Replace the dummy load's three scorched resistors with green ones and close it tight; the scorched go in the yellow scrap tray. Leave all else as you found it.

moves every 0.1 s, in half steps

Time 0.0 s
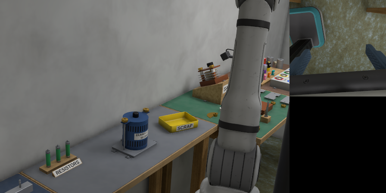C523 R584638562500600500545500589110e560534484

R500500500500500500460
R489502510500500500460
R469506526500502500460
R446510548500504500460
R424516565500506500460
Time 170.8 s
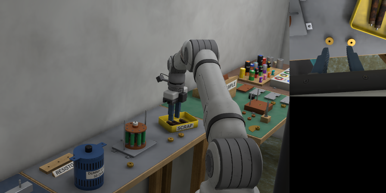C523 R536689636500600499562500578034e544595550

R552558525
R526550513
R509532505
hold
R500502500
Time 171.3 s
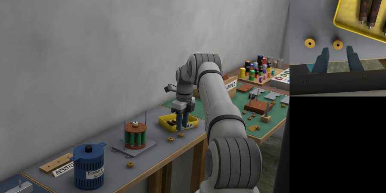C523 R543700640500600500562500578034e548605554

hold
hold
hold
R499488492
R500480484
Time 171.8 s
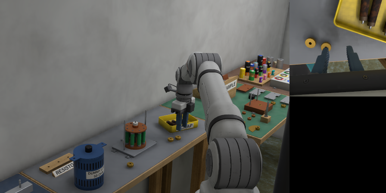C523 R543699639500600500562500578034e547603553

R500494486
R499514492
R500516498
hold
hold
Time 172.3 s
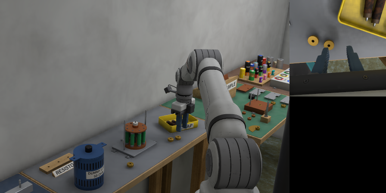C523 R543700637500600500562500578034e547601553

hold
hold
hold
R497498496500480500500
R493496493500456500500
R488490487500434500500
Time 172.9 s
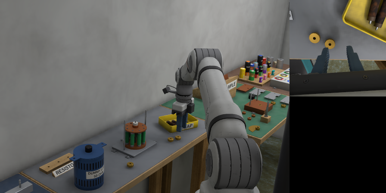C523 R542699636500600500549500587034e547600552

R486488486500418500500
R488492487500424500500
R490502489500442500500
R495524495500464500500
R497546496500480500500
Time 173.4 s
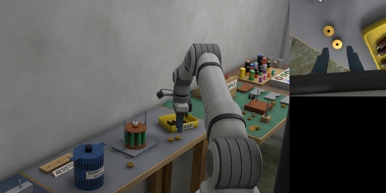C523 R539700633500600500493500600034e546597551

R500550500
R500540500500498500481
R500520500
hold
R500500500
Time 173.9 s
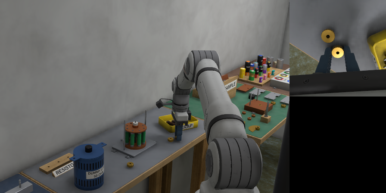C523 R539708633500600500489500599024e545602553

hold
hold
R500478500
R500454498500498500500
R500422498500494500500
R496400497500492500500
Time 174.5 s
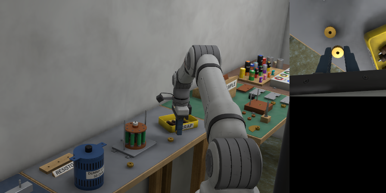C523 R539699633500600500487500599024e545596551

R483386492500488500500
R463390483498486500500
R434412473498482500500
R410440464500478500500
R395458457500476500500
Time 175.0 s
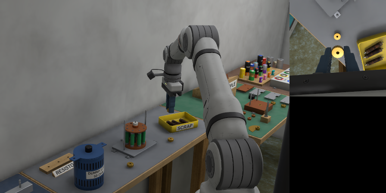C523 R528675629500600500474500597024e539579542

R391468456500476500500
R391474456498476500500
R395482457498476500500
R415508465500478500500
R440536474500484500500
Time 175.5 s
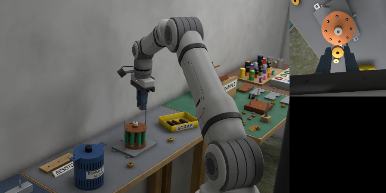C523 R497669616501600500451500587024e526574535

R470550488500490502500
R492548497500494502500
R502528500
hold
R500498500
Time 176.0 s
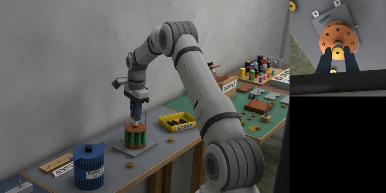C523 R494678615500600500447500585024e523577536

hold
R500500500
R500504500
R500508500
R500510502
R500510502500508500500
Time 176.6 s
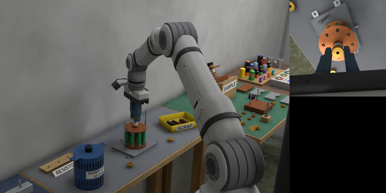C523 R494680615500600500447500585024e523578537

R500506500500548500500
R500502500500590500500
R500502500500608500500
R500502500500612500500
R500502500500614500500
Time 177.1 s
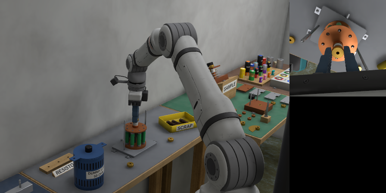C523 R494680615500600500521500598024e523579537

R500502500500614500500
R500502500500612500500
R500502498500612500500
R500502498500614500500
R500502498500614500500
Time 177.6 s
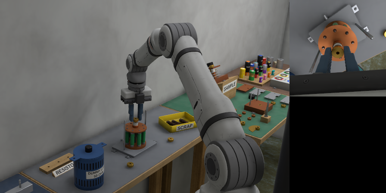C523 R494681615500600500596500529024e523579537

R500502498500614500500
R500502498500612500500
R498502498500612500500
R498502498500614500500
R498502498500614502500
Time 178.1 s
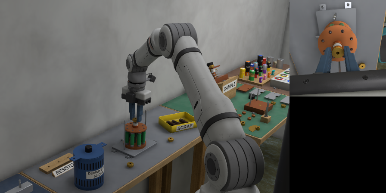C523 R494681615500600500571500430024e523579537

R498502498500614502500
R498502498500612500500
R498502498500612500500
R498502500500614500500
R498502500500614500500
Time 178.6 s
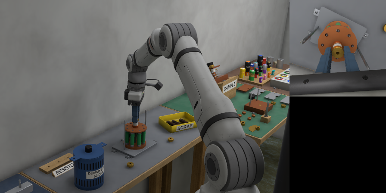C523 R494681615500600499473500404024e523579537

R498502500502612500500
R498502500502606500500
R498502500502566500500
R498502500502524500500
hold
